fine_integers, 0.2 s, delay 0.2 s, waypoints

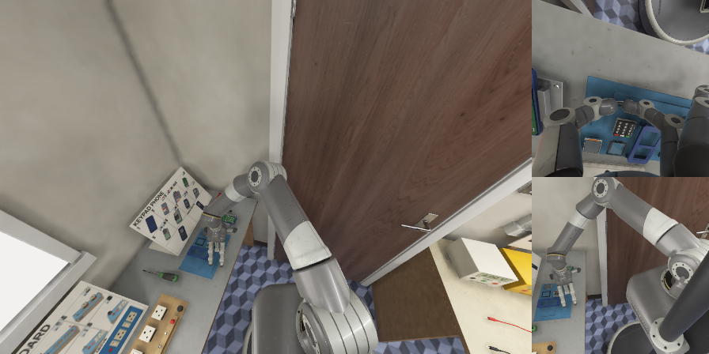R 476 382 18, -3 1 -100, -99 10 3, 6, tips 0 -17 158, 30 121 160, 0 13 160, -30 118 163. Base. Camera 21 153 999, 70 -3 -71, -5 -100 0
47550,38163,1847,20922,-23154,-415,578,0,-1657,15769,3034,12120,16020,0,1251,16010,-3034,11796,16289,0,0,0

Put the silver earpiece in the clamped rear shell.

47527,38212,3070,20917,-23150,-416,277,0,-1520,15699,3034,12148,16015,0,1086,15925,-3034,12091,16026,14,0,6
